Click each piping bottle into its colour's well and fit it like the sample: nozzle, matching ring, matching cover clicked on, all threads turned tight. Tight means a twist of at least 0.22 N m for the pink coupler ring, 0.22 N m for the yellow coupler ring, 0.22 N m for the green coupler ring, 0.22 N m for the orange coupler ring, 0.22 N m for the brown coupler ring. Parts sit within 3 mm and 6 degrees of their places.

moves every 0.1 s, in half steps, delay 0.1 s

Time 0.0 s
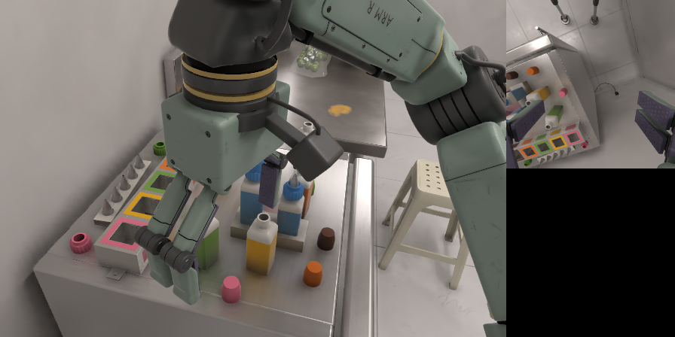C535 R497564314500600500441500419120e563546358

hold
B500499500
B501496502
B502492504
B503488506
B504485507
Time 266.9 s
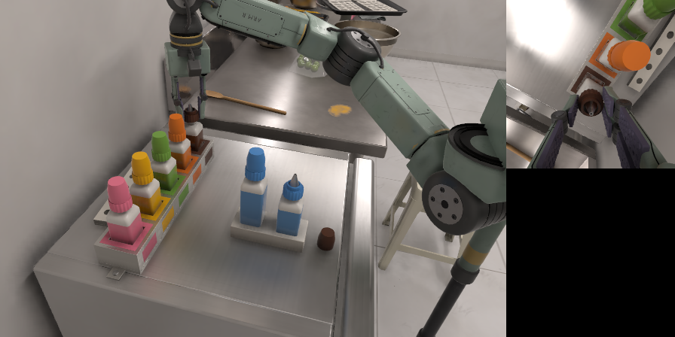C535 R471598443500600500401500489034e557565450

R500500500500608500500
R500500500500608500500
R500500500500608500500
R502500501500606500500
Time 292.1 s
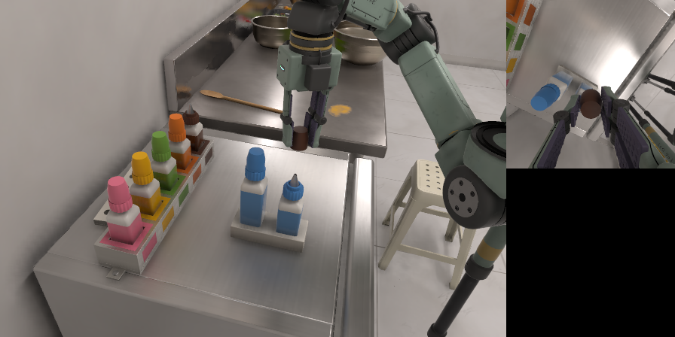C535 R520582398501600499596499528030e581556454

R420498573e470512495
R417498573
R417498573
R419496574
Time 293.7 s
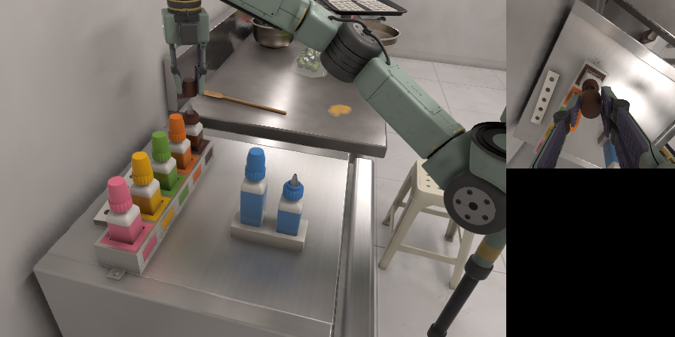C535 R471582443500600500596500527030e552560439

R498540499
R499546502
R501538503
R500530500
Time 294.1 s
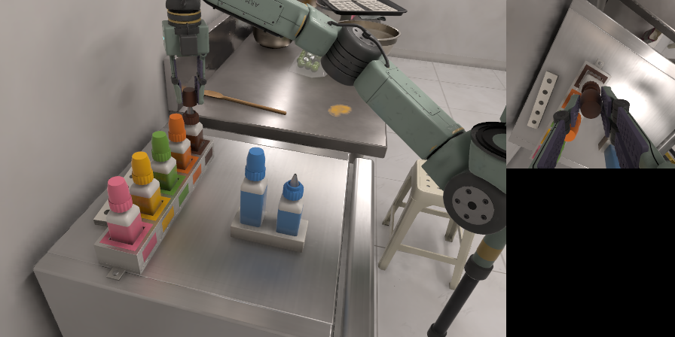C535 R470590444500600500596500527030e554564443

R500526500
R500524500
R500520500
R500526500
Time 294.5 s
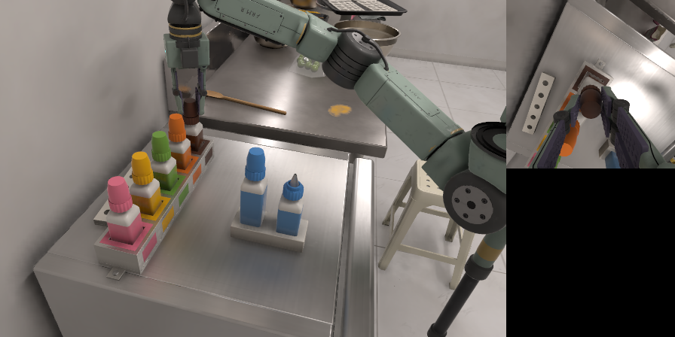C535 R471594443500600500596500527030e555566445

R499532502
hold
R499528502
R499520502
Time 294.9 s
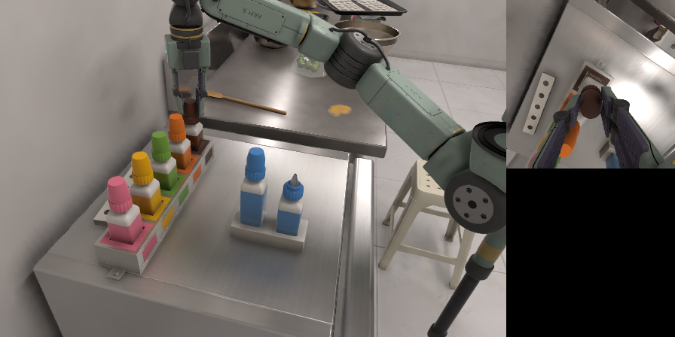C535 R471595443499600501596501527030e555566445

R499510502
R499502502
R499496502
R500494500
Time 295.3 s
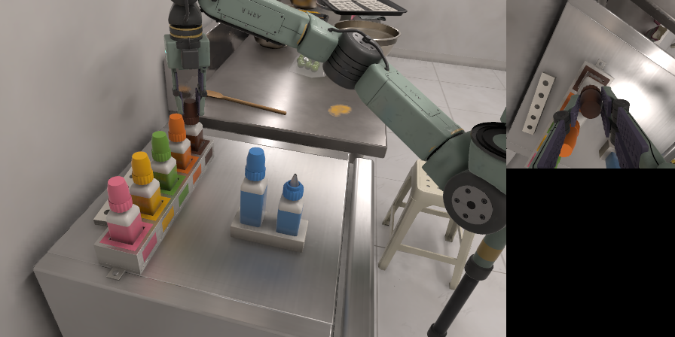C535 R471595443500600500596500527030e555566445

hold
hold
R500500500500500500500
hold
hold
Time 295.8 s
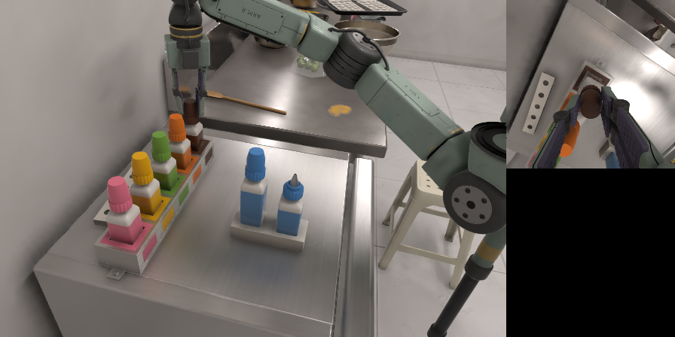C535 R471595443499600500596501527030e555566445

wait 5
R500500500500500500512
hold
hold
hold
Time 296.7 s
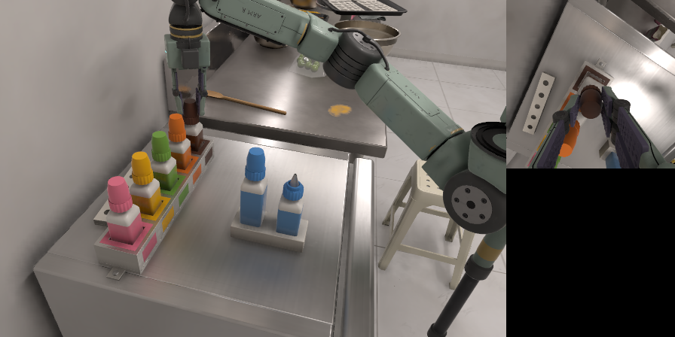C535 R471594443499600500596501527037e555566445

hold
hold
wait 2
R500472500
R503444499
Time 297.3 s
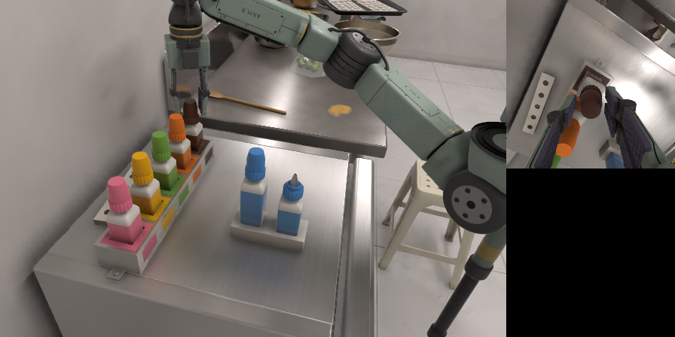C535 R471594443500600500596500527042e555565444

R511430493
R524432489501500498507
R545442481
R563456471500500500514e553468521
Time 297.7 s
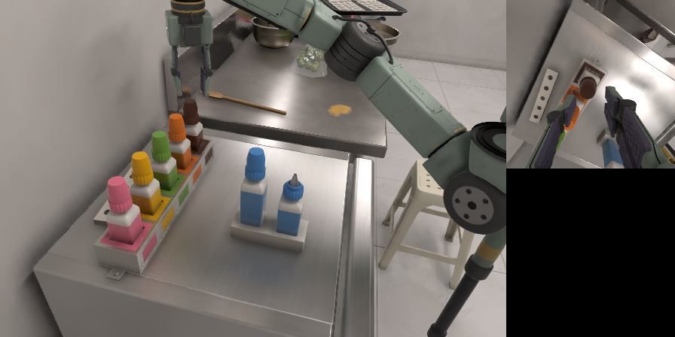C535 R474579441500600500596500527044e557557441

R574470468e565474531
R573482465498500499506e565482531
R559496473e550494526
R539508482
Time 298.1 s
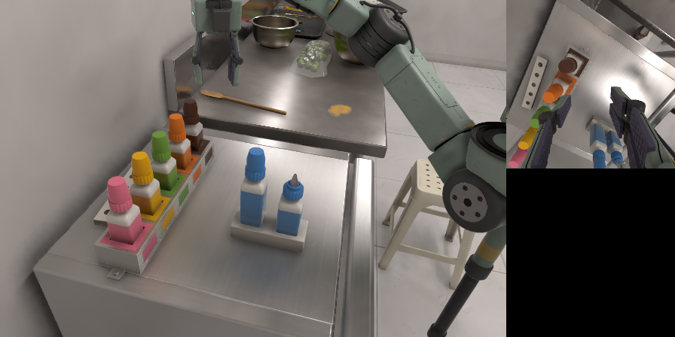C535 R489573434499600501596500527060e570553447

R519510493
R507506497
hold
hold
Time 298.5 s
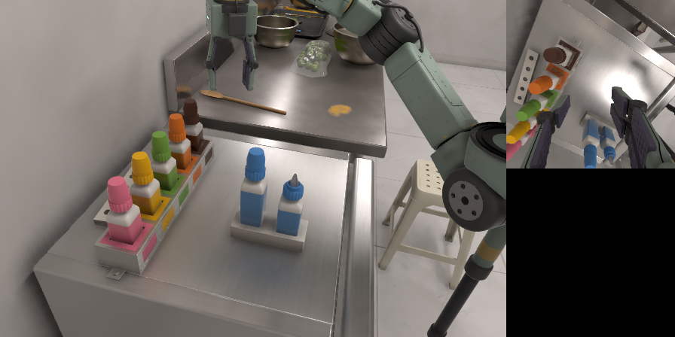C535 R493575433500600500596500527060e572554449

hold
hold
hold
hold
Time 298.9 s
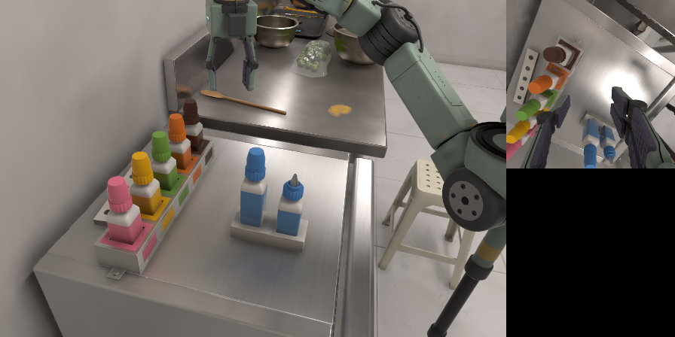C535 R493575433500600500596500528060e572554449

hold
hold
hold
